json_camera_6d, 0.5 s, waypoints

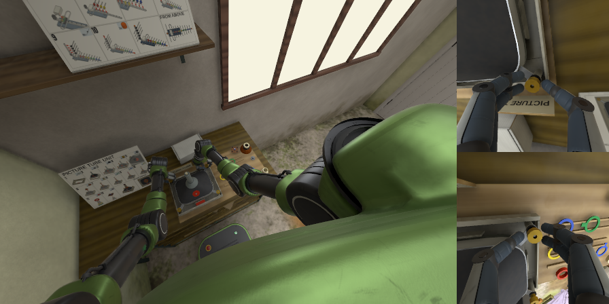R -153 95 1042, 20 40 89, 84 -54 6, 27, tips 0 -23 146, 12 22 147, -12 21 146. L -376 186 987, 23 48 85, -96 25 11, 27, tips 0 23 145, 12 -22 147, -12 -21 146. Base. Camera 1820, 0 -52 -85
{"right": {"position": [-0.153, 0.095, 1.042], "rotation": [-0.510, -0.736, 0.446, 0.837, -0.543, 0.061], "gripper": 0.027, "thumb": [0.000, -0.023, 0.146], "index": [0.012, 0.022, 0.147], "middle": [-0.012, 0.021, 0.146]}, "left": {"position": [-0.376, 0.186, 0.987], "rotation": [0.162, 0.841, -0.517, -0.960, 0.255, 0.114], "gripper": 0.027, "thumb": [0.000, 0.023, 0.145], "index": [0.012, -0.022, 0.147], "middle": [-0.012, -0.021, 0.146]}, "base": [0.000, 0.000, 0.000]}

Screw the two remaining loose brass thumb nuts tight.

{"right": {"position": [-0.151, 0.097, 1.041], "rotation": [-0.994, 0.098, -0.059, -0.111, -0.943, 0.313], "gripper": 0.028, "thumb": [0.000, -0.022, 0.146], "index": [0.012, 0.021, 0.147], "middle": [-0.012, 0.022, 0.146]}, "left": {"position": [-0.376, 0.186, 0.987], "rotation": [0.967, 0.219, -0.132, -0.250, 0.921, -0.300], "gripper": 0.027, "thumb": [0.000, 0.023, 0.145], "index": [0.012, -0.022, 0.147], "middle": [-0.012, -0.021, 0.146]}, "base": [0.000, 0.000, 0.000]}
